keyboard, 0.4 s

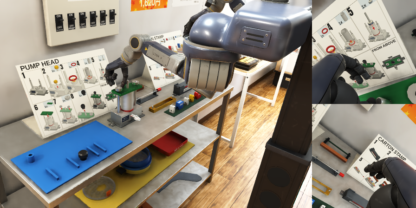R 206 293 1256, 0 100 -1, -78 0 63, 96, tips 15 -12 123, 21 106 124, 4 106 125, -13 107 122, -28 104 102. L -134 477 1085, 0 100 0, 89 0 -46, 35, tips 17 -24 124, 24 -74 125, 6 -74 125, -10 -40 66, -21 -39 60. Base. Camera 643, 3 46 89, 100 -7 0

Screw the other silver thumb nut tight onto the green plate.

R> s1 L> d7 s32 q16 z5 thumb -1 2 1
